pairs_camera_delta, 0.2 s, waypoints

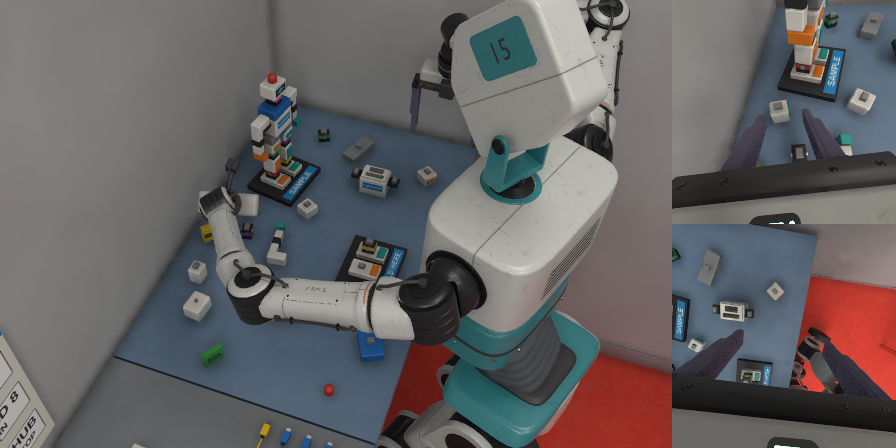R 244 -214 1713, -1 65 76, 94 26 -22, 128. L -225 -53 1805, 6 -5 100, 100 7 -6, 59. Base. Camera 1389, 1 -66 -75

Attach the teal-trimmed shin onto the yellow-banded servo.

R: position x=+0 y=+0 z=+0 | L: position x=-9 y=-3 z=+8 rotation rx=+2.2 ry=-0.7 rz=-0.4 | base forward=+0 left=+0 turn_left=+0.0
